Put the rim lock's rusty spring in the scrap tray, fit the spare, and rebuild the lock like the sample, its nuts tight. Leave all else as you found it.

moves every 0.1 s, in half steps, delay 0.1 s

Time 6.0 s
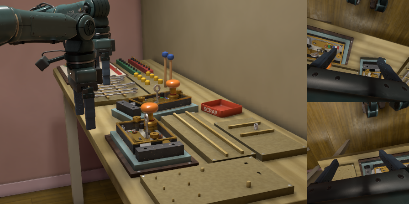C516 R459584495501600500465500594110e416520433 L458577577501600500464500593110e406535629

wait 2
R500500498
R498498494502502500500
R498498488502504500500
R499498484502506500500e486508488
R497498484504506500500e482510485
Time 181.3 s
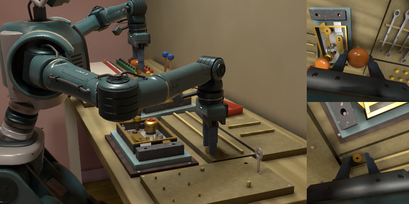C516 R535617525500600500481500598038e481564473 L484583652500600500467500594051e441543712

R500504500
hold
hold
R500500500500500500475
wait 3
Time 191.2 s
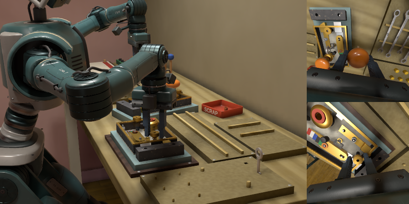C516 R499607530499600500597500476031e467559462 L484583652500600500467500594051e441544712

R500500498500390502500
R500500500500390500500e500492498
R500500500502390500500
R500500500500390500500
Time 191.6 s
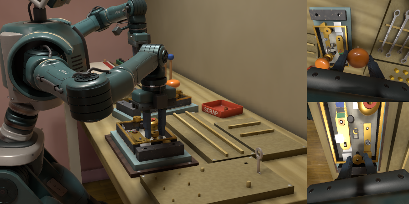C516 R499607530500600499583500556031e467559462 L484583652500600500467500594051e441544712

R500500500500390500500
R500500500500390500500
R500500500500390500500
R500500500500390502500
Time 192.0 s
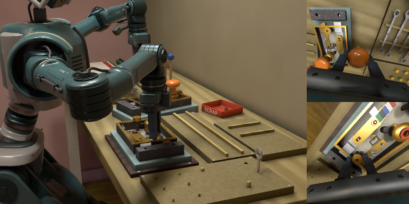C516 R499607530501600500514500599031e467560462 L484583652500600500467500594051e441544712

R500500500500390502500
R500500500500390500500e500494500
R500500500500398500500
R500500500500436500500
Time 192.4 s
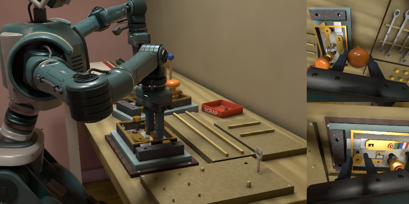C516 R499607530500600500436500577031e467560462 L484583652500600500467500594051e441544712

R500500500500484500482
R500500500500542500500
R500500500500588500500
R500500500500608500500
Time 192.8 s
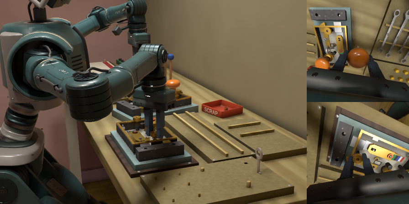C516 R499607530500600500426500567023e467560462 L484583652500600500467500594051e441544712

R498500500500610500500
R498500500500610500500
R498500502500610500500e500492498
R498500502500610500500
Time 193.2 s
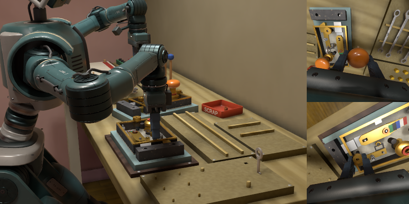C516 R499607529500600500499500600023e467560462 L484583652500600500467500594051e441544712

R498500502498610500500
R499500504498610500500
R499500504498610500500
R499500504500610500500
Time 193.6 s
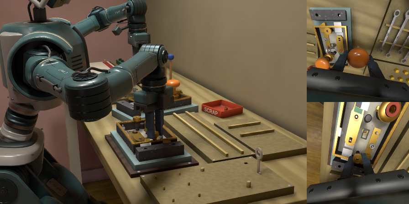C516 R499607529500600500573500568023e467559462 L484583652500600500467500594051e441544712

R499500506500610500500
R499500506500610500500
R501500506500608500500e502496500
R501500506500610500500
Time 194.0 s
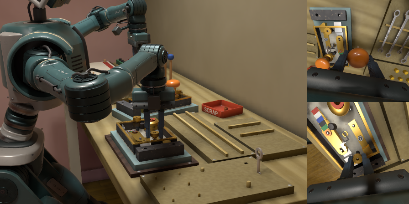C516 R499607529500600499600500502023e467560462 L483583652500600500467500594051e441544712

R503500505500610500500
R503500505500610500500
R503500505500610498500
R505500505500610498500e502492500
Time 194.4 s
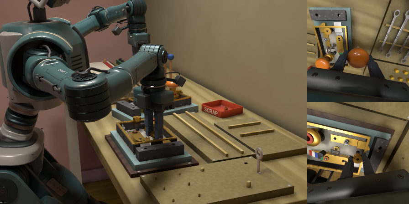C516 R498607529499600500561501421023e467560462 L483583652500600500467500594051e441544712

R505500505500610498500
R505500503500610498500
R505500503498610498500
R505500503498610498500
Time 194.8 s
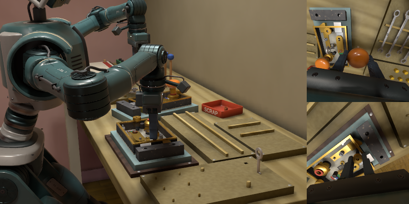C516 R498607530499600501482501402023e466559461 L483583652500600500467500594051e441544712

R504500501498610498500
R504500501498610500500
R504500501498610500500
R504500499498610500500
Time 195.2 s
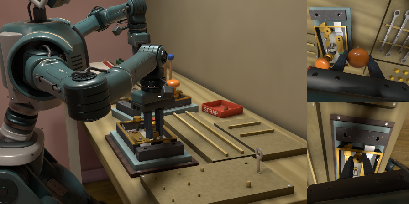C516 R498607530500600501415500447023e467559462 L483583652500600500467500594051e441544712

R504500499498604500500e502496500
R502500500498564500500
R502500500498522500500
hold
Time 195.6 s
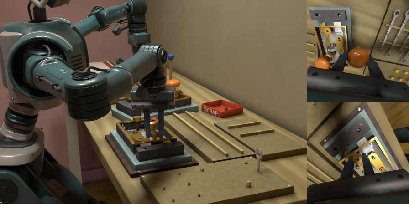C516 R499607530500600501401500513023e467559462 L483583652500600500467500594051e441544712

hold
R502500500500454500510
R502500500500408500508
R500500500500390500500
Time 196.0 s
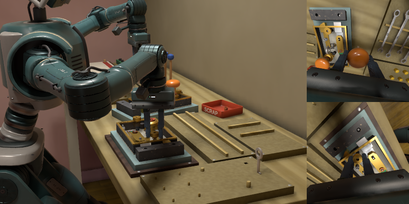C516 R499607530500600501400500501026e467559462 L483583652500600500467500594051e441544712

R498500500500390500500e500496498
R498500500500390500500
R500500500500390500500
R500500500500390500500
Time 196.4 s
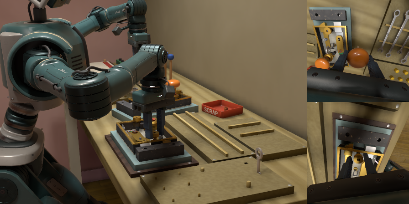C516 R499607530500600501432500427031e467559462 L483583652500600500467500594051e441544712

R500500500500390500500
R500500500500390500500
R500500498502390500500e498496500
R500500498502390500500
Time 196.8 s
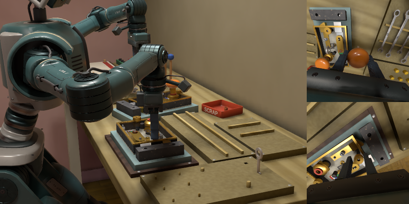C516 R499607530500600500508500400031e467560462 L484583652500600500467500594051e441544712

R500500500500390500500
R500500500500390500500
R500500500500390500500
R500500500500390500500e502494502
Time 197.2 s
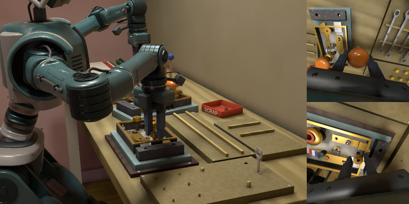C516 R499607530500600500579500439031e467560462 L484583652500600500467500594051e441544712

R500500500500390500500
R500500500502390502500
R500500500502390502500
R500500500500390500500
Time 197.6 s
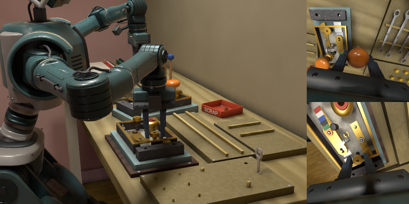C516 R499607530500600500598500518031e467559462 L484583652500600500467500594051e441544712

R500500500500390500500
R500500500500390500500e500494498
R500500500500390500500
R500500500500390500500
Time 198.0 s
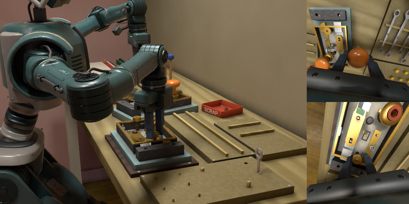C516 R499607530500600499553501585031e467559462 L484583652500600500467500594051e441544712

R500500500500390500500
R500500500502390500500
R500500500500390502500
R500500500500390500500
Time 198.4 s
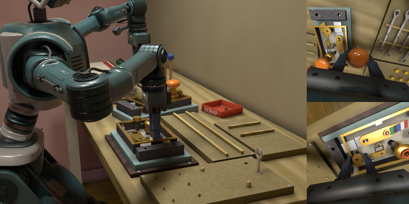C516 R499607530501600500472500596031e467560462 L484583652500600500467500594051e441544712

R500500500500398500500e500494500
R500500498500438500500
R500500500500486500482
R500500500500542500500
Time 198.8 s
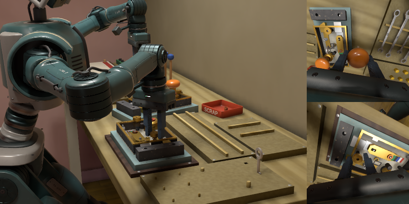C516 R499607530501600500418501557031e467559462 L484583652500600500467500594051e441544712

R500500500500588500500
R500500500500608500500
R498500500500610500500
R498500500500610500500
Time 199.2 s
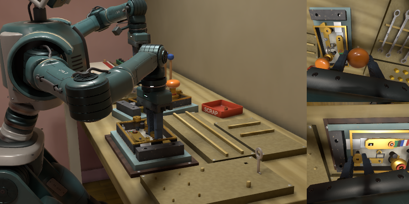C516 R499607530500600500449500586023e467560462 L484583652500600500467500594051e441544712

R498500502500610500500
R498500502498610500500e504492501
R498500502498610500500
R499500504500610500500
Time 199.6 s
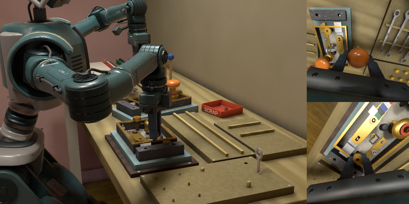C516 R499607529500600500540500592023e467559462 L484583652500600500467500594051e441544712

R499500504500610500500
R499500504500608500500
R499500506500608500500
R499500506500610500500
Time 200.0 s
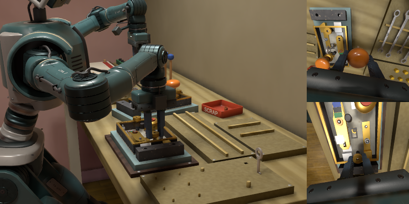C516 R499607529500600500595500532023e467560462 L483583652500600500467500594051e441544712

R501500506500610500500
R501500506500610500500e502496500
R503500505500610500500
R503500505500610500500
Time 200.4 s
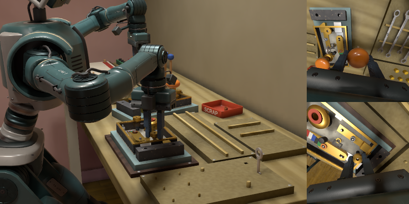C516 R498607529499600499588500452023e467560462 L483583652500600500467500594051e441544712

R503500505500610498500
R505500505500610498500
R505500505500610498500
R505500503500610498500e500496500
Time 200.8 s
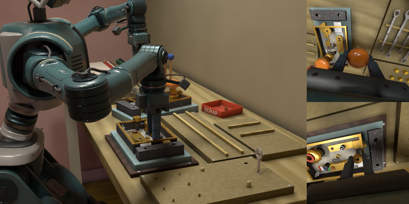C516 R498607529499600500524501403023e467560462 L483583652500600500467500594051e441544712

R505500503498610498500
R505500503498612498500
R504500501498610498500
R504500501498610498500
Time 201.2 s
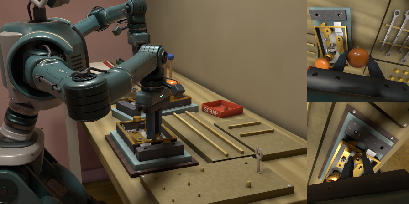C516 R498608530499600501444500417023e466560462 L483583652500600500467500594051e441544712

R504500501498610500500e504492501
R504500499498610500500
R504500499498604500500
R502500500498564500500
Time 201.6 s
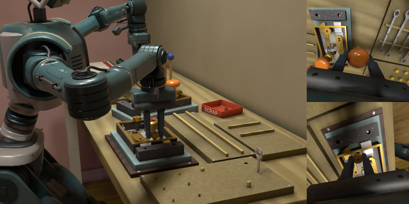C516 R499608530500600501401500486023e467559462 L483583652500600500467500594051e441544712

R502500500500522500500
hold
hold
R502500500500454500510
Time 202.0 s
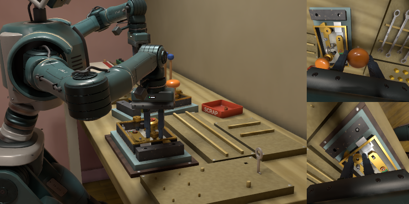C516 R499608530500600500401500515023e467559462 L483583652500600500467500594051e441544712

R502500500500408500508
R502500500500390500500
R500500500500388500500
R500500500500390500500
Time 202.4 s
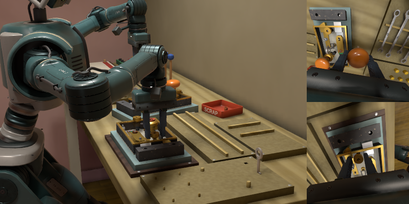C516 R499608530500600500408500461031e467560462 L484583652500600500467500594051e441544712

R498500500500390500500e500492498
R498500500502390500500
R500498500502390500500
R500500500500390500500
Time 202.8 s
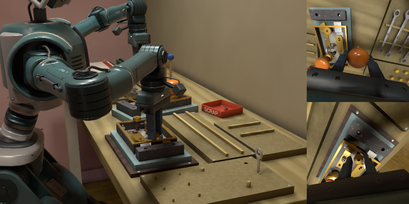C516 R499608530500600500467500406031e467559462 L484583652500600500467500594051e441544712

R500500500500390500500
R500500500500390500500
R500500498500390500500
R500500500500390500500e500498498
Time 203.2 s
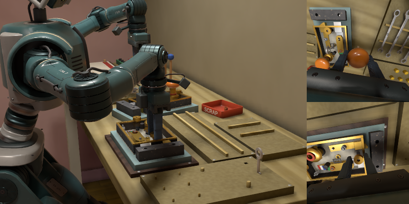C516 R499607530500600500548500412031e467560462 L484583652500600500467500594051e441544712

R500500500500390500500
R500500500500390500500
R500502500500390502500
R500500500500390502500e502496502
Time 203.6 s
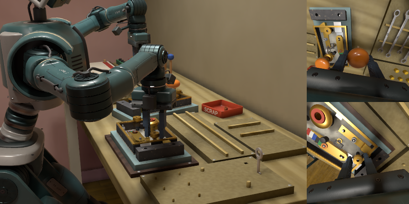C516 R499607530500600499597500476031e467560462 L484583652500600500467500594051e441544712

R500500500502390500500
R500500500502390500500
R500500500500390500500
R500500500500390500500
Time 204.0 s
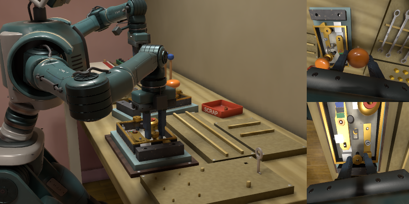C516 R499608530500600500583500556031e467560462 L483583652500600500467500594051e441544712

R500500500500390500500
R500500498500390500500e497492496
R500500500500390500500
R500498500500390500500
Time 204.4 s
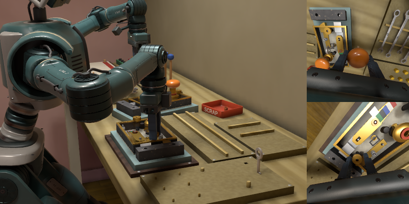C516 R499608530500600499514500599031e467559462 L483583652500600500467500594051e441544712

R500500500500390502500
R500500500500390502500
R500500500500398500500
R500500500500436500500
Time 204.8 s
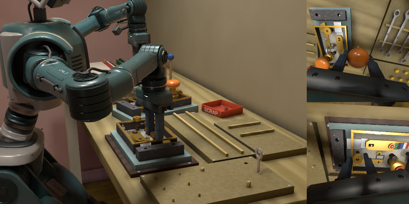C516 R499607530500600500436500577031e467560462 L484583652500600500467500594051e441544712

R500500500500486500482
R500500500500544500500
R500500500500588500500
R500500500500606500500e500494500
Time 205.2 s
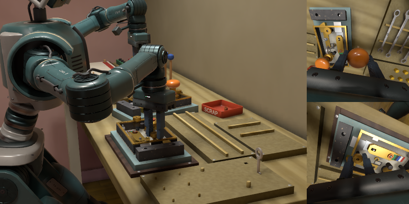C516 R499608530500600500426500567024e467560462 L484583652500600500467500594051e441544712

R500500500500610500500
R498500500500610500500
R498500502498610500500
R498500502498610500500
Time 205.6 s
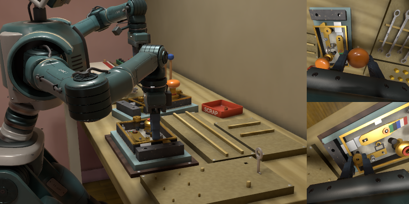C516 R499608529500600500499500600023e467560462 L484583652500600500467500594051e441544712

R498500502498610500500
R499500504498610500500e504496501
R499500504498610500500
R499500504500610500500
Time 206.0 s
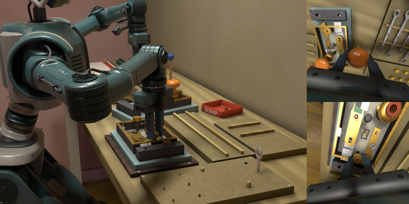C516 R499608529500600500573500568023e467560462 L483583652500600500467500594051e441544712

R499500506500610500500
R501500506500610500500
R501500506500608500500
R501500506500608500500e502494500
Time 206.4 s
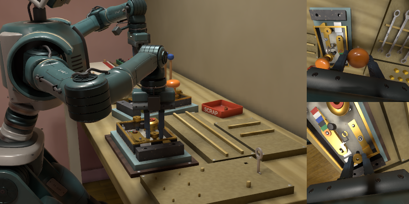C516 R499608529500600500600500491023e467560462 L483583652500600500467500594051e441544712

R503500505500610500500
R503500505500610500500
R503500505500610498500
R505500505500610498500
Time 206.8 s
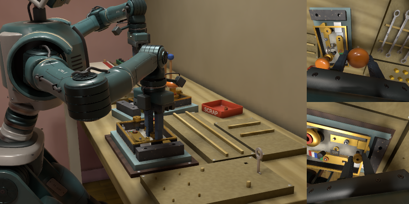C516 R498608529499600500561500421023e467559462 L483583652500600500467500594051e441544712

R505500505500610498500
R505500503500610498500
R505500503498610498500e505494503
R505500503498612498500
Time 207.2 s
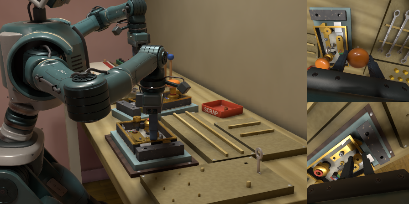C516 R498608530499600501482501402023e466560461 L483583652500600500467500594051e441544712

R504500501498612498500
R504500501498610498500
R504500501498610500500
R504500499498610500500
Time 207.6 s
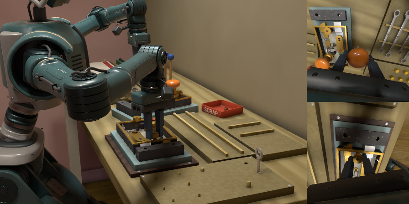C516 R498608530500600501415501447023e466559461 L483583652500600500467500594051e441544712

R504500499498602500500
R502500500498564500500
R502500500498524500500
hold
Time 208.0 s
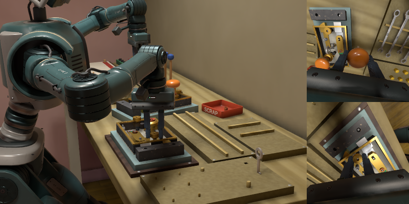C516 R499608530501600501401500513023e467560462 L483583652500600500467500594051e441544712

hold
R502500500500454500510e500494498
R502500500500410500508
R500500500500394500500
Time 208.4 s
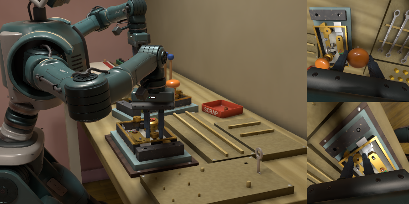C516 R499608530501600501400501502028e467559462 L483583652500600500467500594051e441544712

R498500500500394500500
R498500498500394500500
R500500500500394500500e500496498
R500500500500396500500
